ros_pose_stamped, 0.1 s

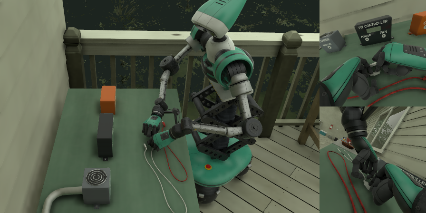R 518 324 743, 26 58 -77, 48 62 62, 0, tips 21 44 80, 17 47 124, 6 44 75, -10 40 66, -22 38 60. L 497 345 738, 7 -39 -92, -99 -12 -2, 10, tips 17 -29 106, 18 -65 108, 6 -43 74, -10 -40 66, -21 -39 60. Base. Camera 811 1542 1933, -20 -77 -61, -97 22 5
right_pose: {position: {x: 0.5180, y: 0.3237, z: 0.7428}, orientation: {x: 0.281, y: 0.899, z: 0.333, w: 0.040}}
right_gripper: {position: 0.0000}
right_thumb: {thumb_x: 0.0208, thumb_y: 0.0436, thumb_z: 0.0804}
right_index: {index_x: 0.0174, index_y: 0.0469, index_z: 0.1242}
right_middle: {middle_x: 0.0061, middle_y: 0.0435, middle_z: 0.0748}
right_ring: {ring_x: -0.0096, ring_y: 0.0397, ring_z: 0.0663}
right_little: {little_x: -0.0221, little_y: 0.0383, little_z: 0.0596}
left_pose: {position: {x: 0.4972, y: 0.3447, z: 0.7381}, orientation: {x: 0.733, y: -0.650, z: 0.156, w: 0.125}}
left_gripper: {position: 0.0103}
left_thumb: {thumb_x: 0.0171, thumb_y: -0.0288, thumb_z: 0.1065}
left_index: {index_x: 0.0177, index_y: -0.0648, index_z: 0.1079}
left_middle: {middle_x: 0.0063, middle_y: -0.0434, middle_z: 0.0743}
left_ring: {ring_x: -0.0099, ring_y: -0.0399, ring_z: 0.0661}
left_little: {little_x: -0.0214, little_y: -0.0391, little_z: 0.0599}
base: {forward: 0.0000, left: 0.0000, turn_left: 0.000}

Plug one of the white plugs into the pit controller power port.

right_pose: {position: {x: 0.5168, y: 0.3236, z: 0.7426}, orientation: {x: 0.282, y: 0.899, z: 0.333, w: 0.040}}
right_thumb: {thumb_x: 0.0212, thumb_y: 0.0439, thumb_z: 0.0804}
right_index: {index_x: 0.0174, index_y: 0.0485, index_z: 0.1251}
right_middle: {middle_x: 0.0061, middle_y: 0.0435, middle_z: 0.0747}
right_ring: {ring_x: -0.0097, ring_y: 0.0397, ring_z: 0.0662}
right_little: {little_x: -0.0220, little_y: 0.0381, little_z: 0.0601}
left_pose: {position: {x: 0.4973, y: 0.3448, z: 0.7379}, orientation: {x: 0.733, y: -0.650, z: 0.156, w: 0.125}}
left_gripper: {position: 0.0105}
left_thumb: {thumb_x: 0.0178, thumb_y: -0.0294, thumb_z: 0.1063}
left_index: {index_x: 0.0176, index_y: -0.0649, index_z: 0.1079}
left_middle: {middle_x: 0.0063, middle_y: -0.0435, middle_z: 0.0747}
left_ring: {ring_x: -0.0098, ring_y: -0.0401, ring_z: 0.0659}
left_little: {little_x: -0.0210, little_y: -0.0385, little_z: 0.0598}
base: {forward: 0.0001, left: -0.0001, turn_left: 0.000}
